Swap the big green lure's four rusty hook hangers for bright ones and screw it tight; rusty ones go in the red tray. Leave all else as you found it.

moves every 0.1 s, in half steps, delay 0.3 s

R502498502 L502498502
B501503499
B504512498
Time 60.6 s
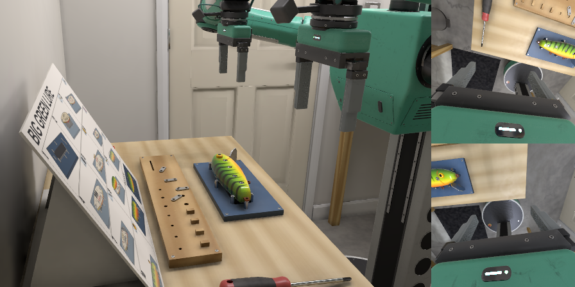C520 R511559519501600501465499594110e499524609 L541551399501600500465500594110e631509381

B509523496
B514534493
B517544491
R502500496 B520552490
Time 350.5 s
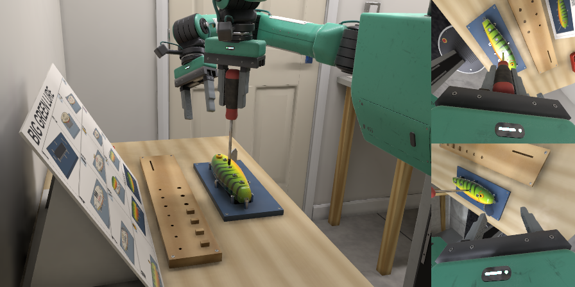C520 R492578495514586452432544559071e531531602 L510562454501600500409501542029e556482374

L502508498e487506515
L504510498
L504508500500508500500
L504506498500548500500
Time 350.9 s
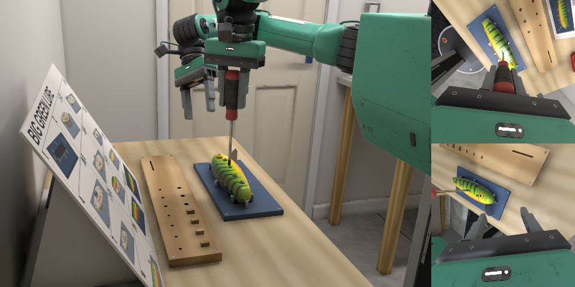C520 R492578495514586452432544559071e531531602 L510562454501600500409501542029e556482375

L502504496500594500500e473546492
L502504496502614500500
L502504496502618500500e471554490
L504504498500620500500
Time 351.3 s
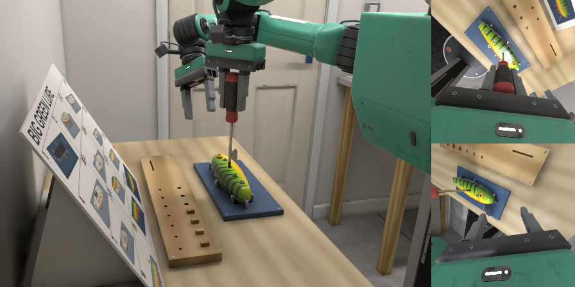C520 R492578495514586452432544559071e531531602 L510563454500600499422501563029e554484374

L504504498500620500500e472548498
L504504498500620500500
L502504498502620500500e476548500
L502504496502620500500
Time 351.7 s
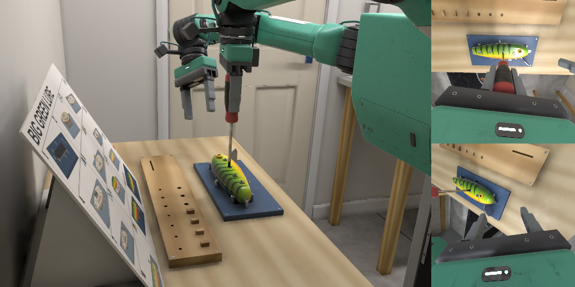C520 R492578495514586452432544559071e531531602 L510563454501600499499501600029e551493370

L502504498500620500500e478544504
L504504498500620500500
L504504498500620500500e481540508
L502504498500620500500
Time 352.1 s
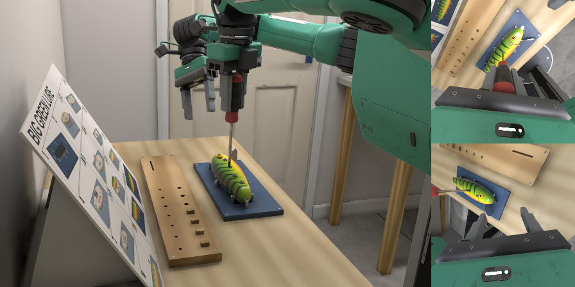C520 R492578495514586452432544559071e531531602 L510563454501600500577500563029e548501367

L502504498500620498500e483538509
L502504498500620500500
L502504498500620500500e485534509
L502504498500620500500
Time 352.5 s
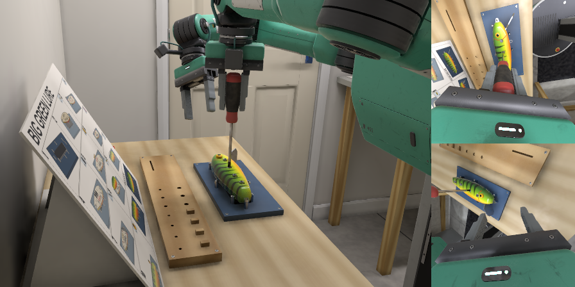C520 R492578495514586452432544559071e531531602 L510563454501600499598499479029e545508366

L502504498500620500500e485532511
L502504498500620500500
L502504498500620500500e487530511
L504504498500620500500
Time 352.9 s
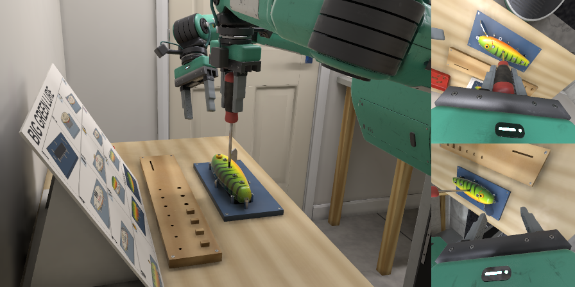C520 R492578495514586452432544559071e531531602 L510563454501600499545499411029e543514366

L504504498500610500500e489524513
L502496498500570500500
L502490498500518500500
L502488498500456500500
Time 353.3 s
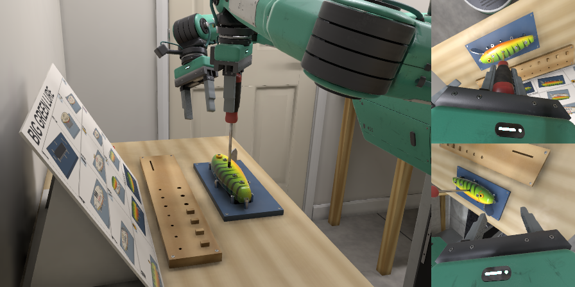C520 R492578495514586452432544559071e531531602 L510563454501600499469500405029e542519366

L504494498500408500500e499484510
L504498496500386500500
L504498496500382500500e501480510
L504500498500382500500
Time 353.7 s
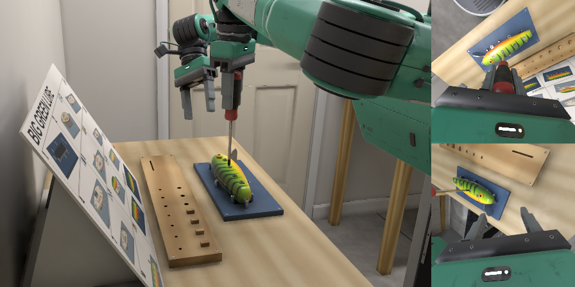C520 R492578495514586452432544559071e531531602 L509562454501600500464500407029e542519367

L504500498500382500500e501478512
L504498498500380500500
L504498498500382500500e501478512
L506500498500382500500
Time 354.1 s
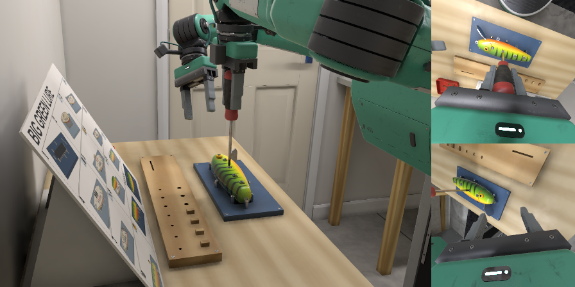C520 R492578495514586452432544559071e531531602 L510562454501600500539499408029e543514366

L506500498500382500500e501474516
L506498500500382500500
L504498500500380500500e503472518
L504500500500382500500
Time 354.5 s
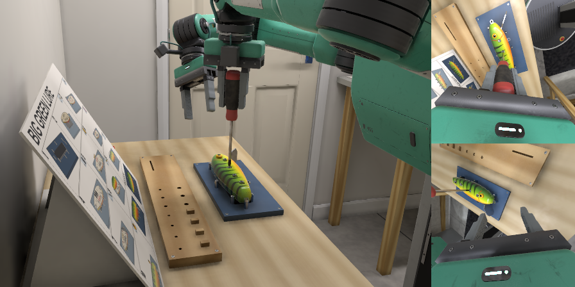C520 R492578495514586452432544559071e531531602 L510562453501600500599499483029e545508366

L504498500500382500500e504472520
L504498500500380500500
L502500500500382502500e504470524
L502500500500382502500
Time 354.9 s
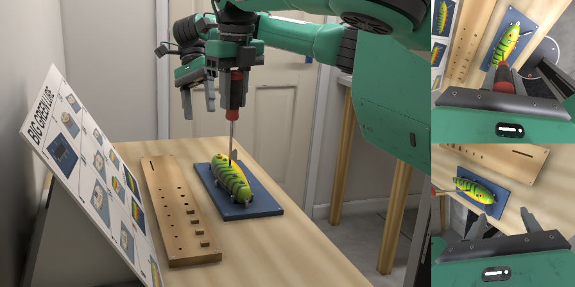C520 R492578495514586452432544559071e531531602 L510562454501600500575499566029e548501367

L504498500500382500500e506466528
L502498500502380500500
L502498500500380500500e507466532
L502500500500382500500
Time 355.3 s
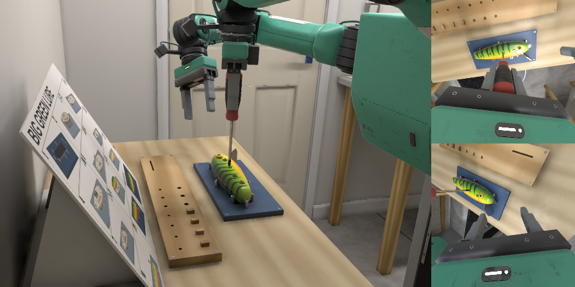C520 R492578495514586452432544559071e531531602 L510562454501600499496501600029e551493369

L502498500500390502500e509468535
L502498500500432502500
L504498498500476500500
hold
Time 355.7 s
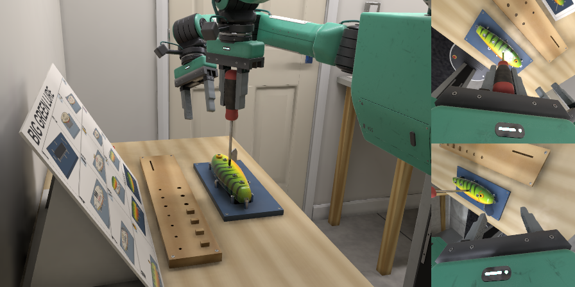C520 R492578495514586452432544559071e531531602 L510562454501600499426501568029e555484374

hold
L502504498
L504508500
L504510500
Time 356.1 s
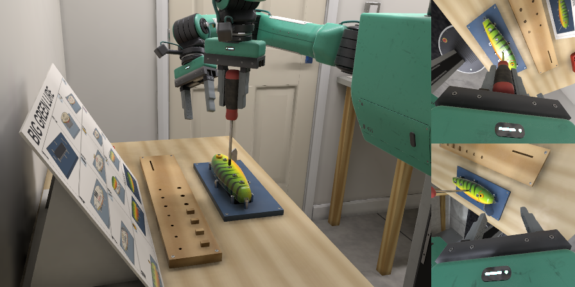C520 R492578495514586452432544559071e531531602 L510562454501600500409501542029e556481375

L504510498500506502500
L504506496500548500500
L502506496500594500500e469546492
L502506496500616498500
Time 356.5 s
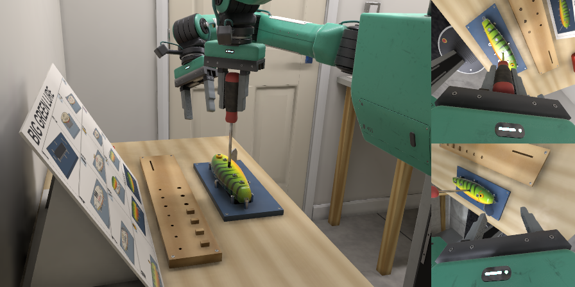C520 R492578495514586452432544559071e531531602 L510563454501600499409501542029e556481376

L502506496500618500500e469552492
L502506498500620500500
L504506498500620500500e474548498
L504506498500620500500
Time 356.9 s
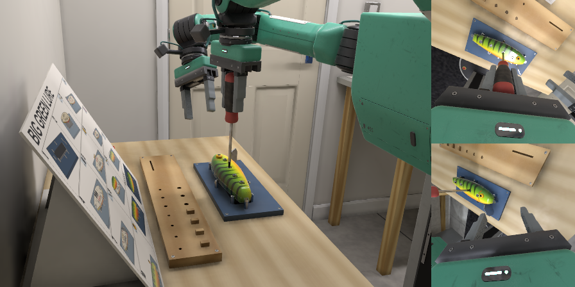C520 R492578495514586452432544559071e531531602 L510563454501600499456501590029e553488372

L502506498502620500500e476548500
L502506498500620498500
L502506498500620498500e476546504
L504506498500620500500
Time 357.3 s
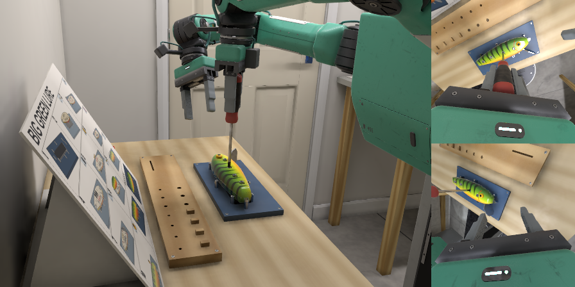C520 R492578495514586452432544559071e531531602 L510563454500600499532501595029e549496369

L504506496502620500500e480542504
L504506496502620498500
L502506498500620498500e481540510
L504506500500620500500
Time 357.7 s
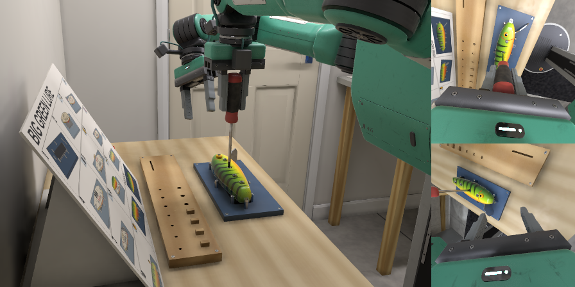C520 R492578495514586452432544559071e531531602 L510563454500600499597500524029e547504367

L504506498500618500500e483536511
L504506498500620500500
L502506498500622498500e485532513
L502506498500622498500
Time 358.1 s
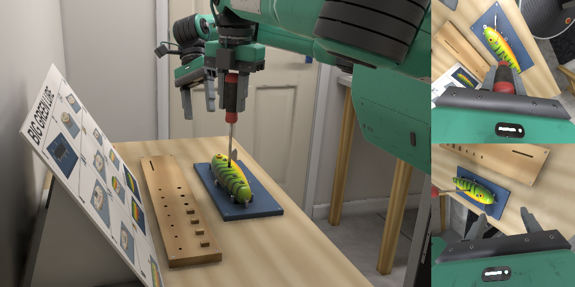C520 R492578495514586452432544559071e531531602 L510563454501600500580499440029e544511366

L504506498500614500500
L504506498500572500500
hold
L504506498500508500500e493500515
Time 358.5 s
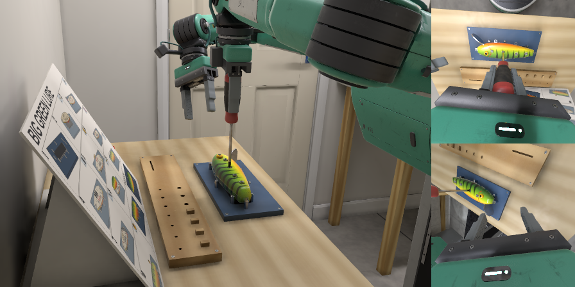C520 R492578495514586452432544559071e531531602 L510563454501600500505500400029e543516366

hold
hold
L502504498498494500500
L502504498498486500500
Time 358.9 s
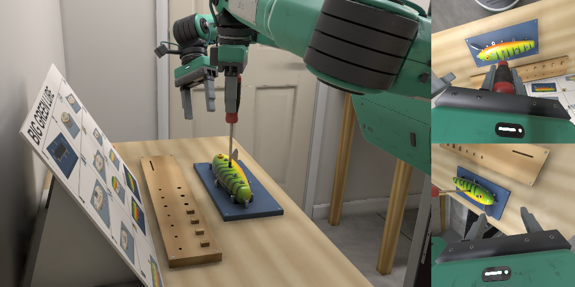C520 R492578495514586452432544559071e531531602 L510563454501600500485500401029e542518366

L502500496
L502498496500496500500
L504492496
L504488498
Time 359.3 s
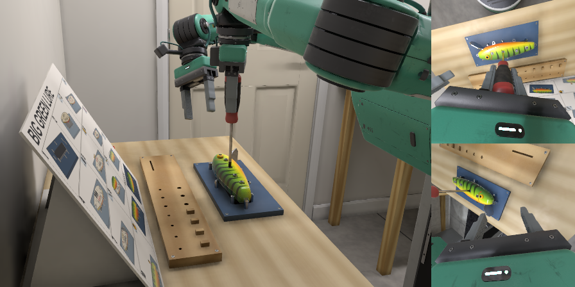C520 R492578495514586452432544559071e531531602 L510563454501600499490500401029e542517366

hold
hold
hold
hold
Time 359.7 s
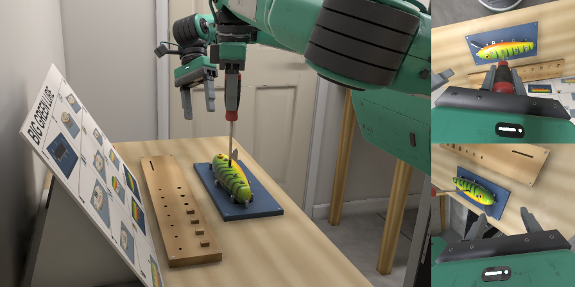C520 R492578495514586452432544559071e531531602 L510562454501600500491500400029e543517366

L504494496500454502500
L504490496500408502500e501480510
L505490494500392500500e503474510
L505492492500390500500e503476510
L505494490500390500500e504478506
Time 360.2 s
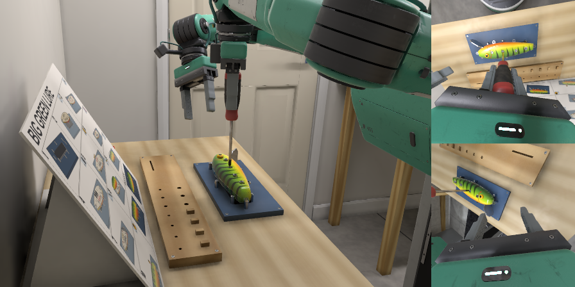C520 R492578495514586452432544559071e531531602 L510562454501600499505499400029e543516366

L507496489500390500500e504478506
L507494487500390500500e506478503
L507494487500390500500e506476505
L507496485500390500500e508476503
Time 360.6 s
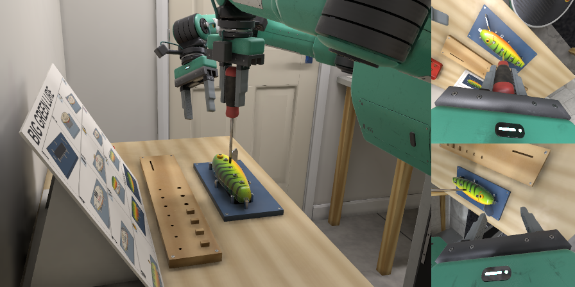C520 R492578495514586452432544559071e531531602 L510560452501600499569499428029e545509365

L509498487500390500500e508476505
L507498485500390500500e509474507
L507496485500390500500e509474507
L507498485500390500500e509474507
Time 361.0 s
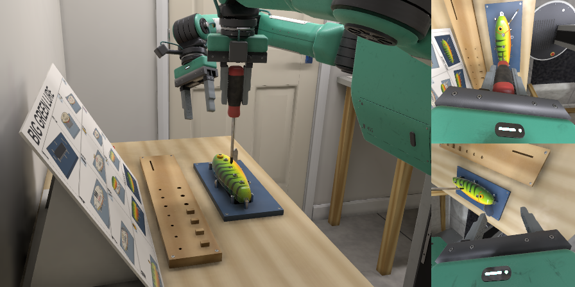C520 R492578495514586452432544559071e531531602 L511559450501600500599499513029e549503363

L507500485500390500500e509474509
L505500488500392500500e509472513
L507502487500392500500e509472515
L507502489500390500500e507472517
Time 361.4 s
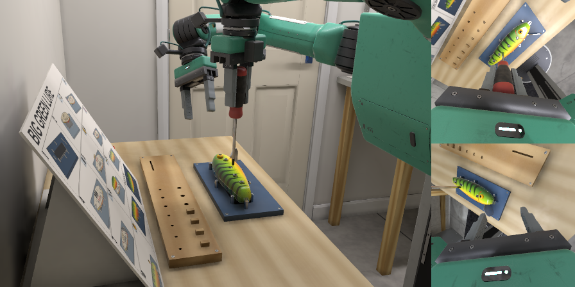C520 R492578495514586452432544559071e531531602 L512559447501600500557500582029e553496362

L505502490500390502500e508472519
L503504492500390502500e508470523
L503504492500390500500e506470528
L503504494500390500500e507468532
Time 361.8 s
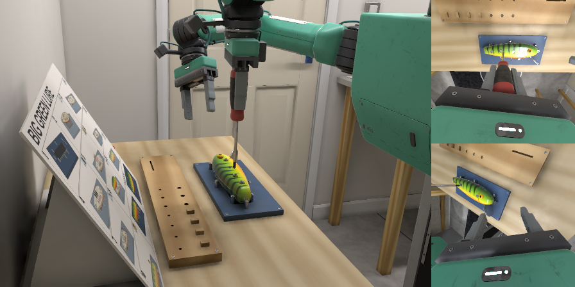C520 R492578495514586452432544559071e531531602 L512559445501600500489500599029e557488363

L504504496500398500500
L504502498500436500500
hold
L502500498500496500500
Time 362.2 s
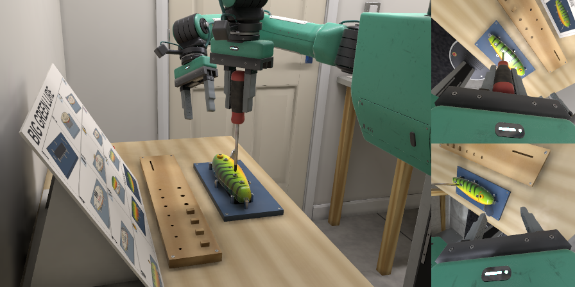C520 R492578495514586452432544559071e531531602 L512561443501600500414501551029e562480366

hold
hold
L504504500500500502500
L504508500
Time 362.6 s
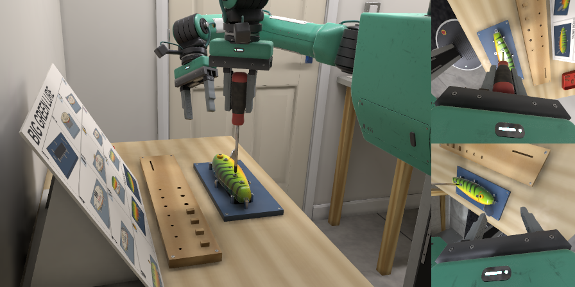C520 R492578495514586452432544559071e531531602 L512561443501600500403501524029e563478368

L504510500
L504508498500508500500
L504506498500546500500e478526500
L504506496500588500500
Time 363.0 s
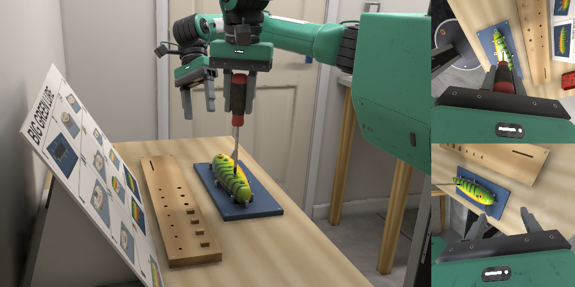C520 R492578495514586452432544559071e531531602 L512562443501600500403501524029e563478368

L502506496502608500500e469550487
L502504496502612498500
L504504498500612500500
L504504498500610502500e471546494
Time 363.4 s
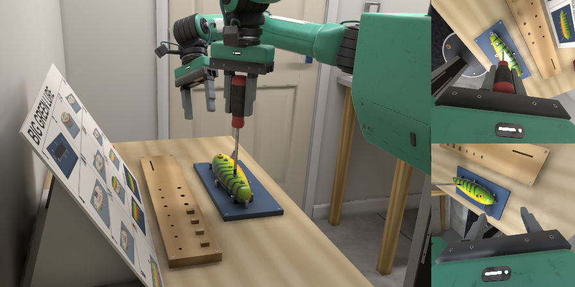C520 R492578495514586452432544559071e531531602 L513562443500600499416501554029e561482365

L504504498500612500500
L504504498500612500500e474544496
L504504498502612500500
L504504498502612500500e476544500
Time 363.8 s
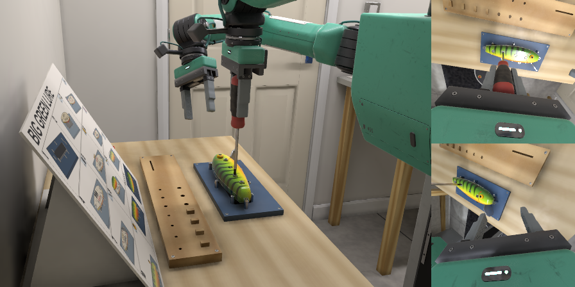C520 R492578495514586452432544559071e531531602 L513562443501600500473501596029e557490361

L504504498502612500500
L502504498500612500500e478540504
L502504498500612500500
L502506498500612500500e478538506
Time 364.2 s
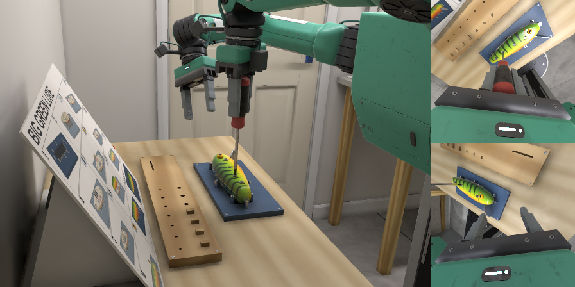C520 R492578495514586452432544559071e531531602 L513562443501600500562500579029e554498358

L504506498502612500500
L504506498502612500500e481536508
L502506498500612498500
L502506500500612498500e481534512
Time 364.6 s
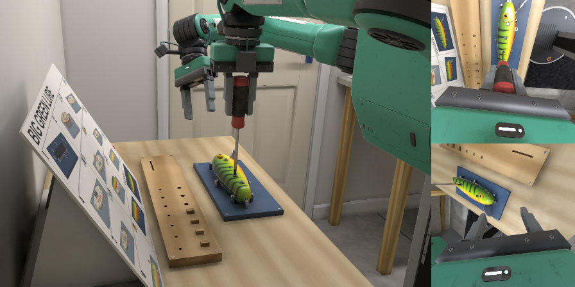C520 R492578495514586452432544559071e531531602 L513563443501600499600499507029e552505357

L504506498500612500500
L504506498500612500500e485530509
L504506498500612498500
L502506498500614498500
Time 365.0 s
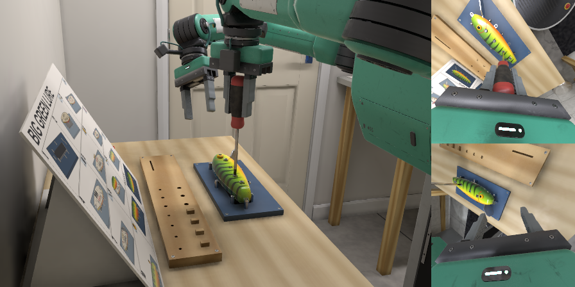C520 R492578495514586452432544559071e531531602 L512563443501600499573499431029e550511356

L504506498500614498500e483532513
L504504498500604500500
L504496500500564500500
L502488500500516500500
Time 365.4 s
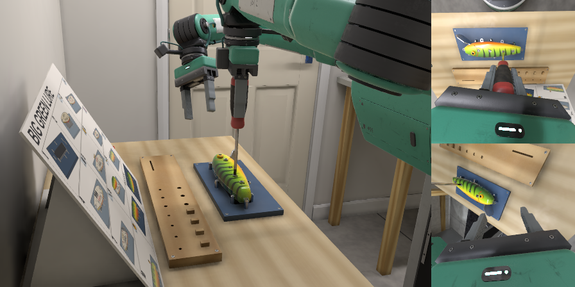C520 R492578495514586452432544559071e531531602 L512563443501600500497500400029e548517356

L502488498500456500500e497482512
L504494498500408500500e499476512
L504498498500386500500
L504500496500382500500e499480512
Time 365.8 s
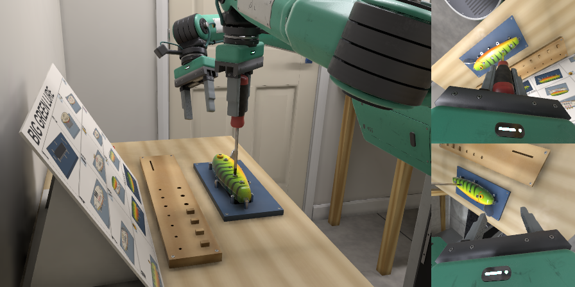C520 R492578495514586452432544559071e531531602 L512562443501600500452500412029e547519356

L504500496500382500500
L504498498500382500500e499476514
L504498498500382500500
L506498498500380500500e501474514
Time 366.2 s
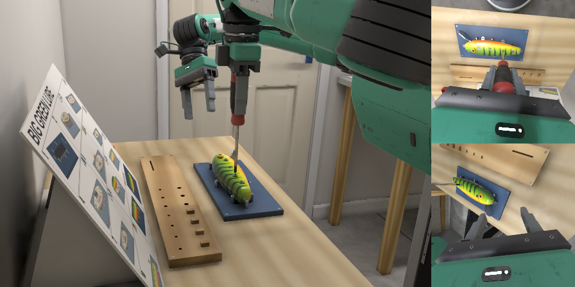C520 R492578495514586452432544559071e531531602 L512561443501600500527499404029e549513356

L506500498500380500500
L506500498500382500500e501472516
L504500500500382500500
L504498500500382500500e502470520
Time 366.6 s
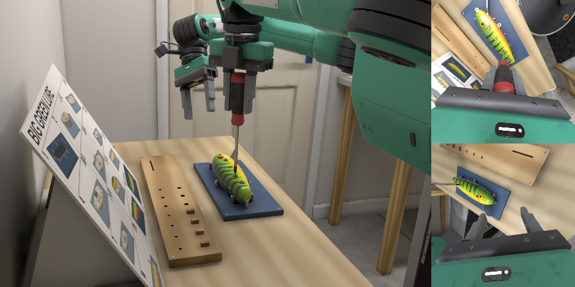C520 R492578495514586452432544559071e531531602 L512561442501600500587499451029e551507356

L504500500500380500500
L504498502500380500500e504468522
L504498502500382500500
L504498500500382502500e504466524
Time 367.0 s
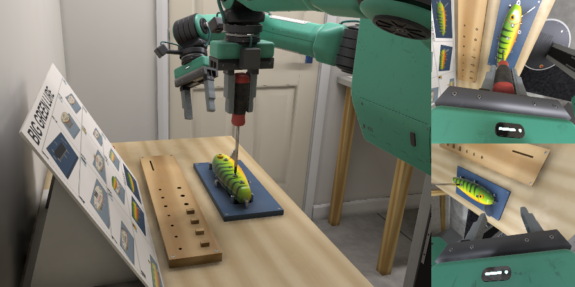C520 R492578495514586452432544559071e531531602 L513561442501600500593499537029e554500357

L504500500500382502500
L502500500502382500500e504466530
L502500500502380500500
L502498500500382500500e507464536
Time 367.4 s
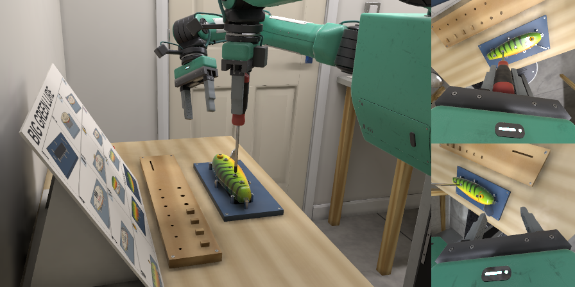C520 R492578495514586452432544559071e531531602 L513561443501600500530500596029e557492360

L502498500500382500500
L502498500500390500500e505464540
L502498498500430502500
hold
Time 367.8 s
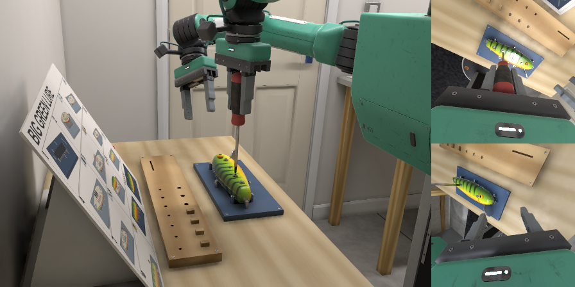C520 R492578495514586452432544559071e531531602 L513561443501600500435501576029e560483364

L502500498500496500500
hold
hold
L504504498
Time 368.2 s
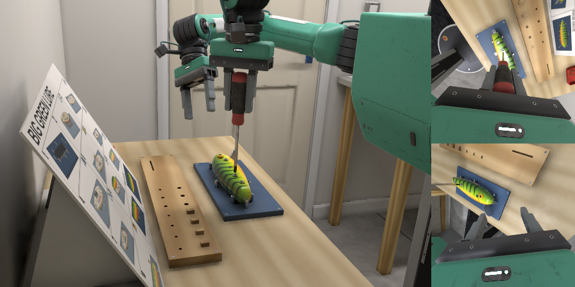C520 R492578495514586452432544559071e531531602 L513561443500600500406501533029e563477368

L504508498
L504510498
L504508498500508500500
L504506498500548500500
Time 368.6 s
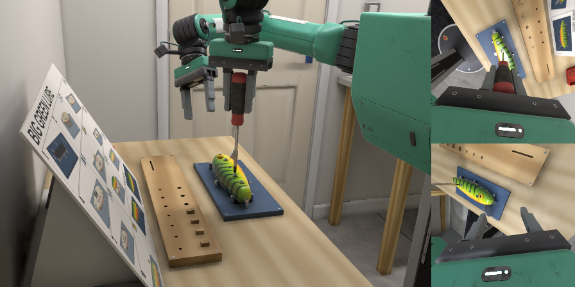C520 R492578495514586452432544559071e531531602 L512561443501600500405501533029e563477368

L504504498500594500500e469546487
L504504496500616500500
L504504496502620500500e469554487
L504504498502620500500
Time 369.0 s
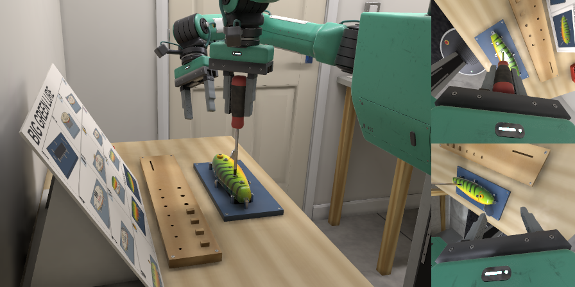C520 R492578495514586452432544559071e531531602 L513563443501600499411501546029e562479367

L504504498500620500500e469550494
L504504498500620500500
L504504498500620500500e474548496
L504504498500620500500
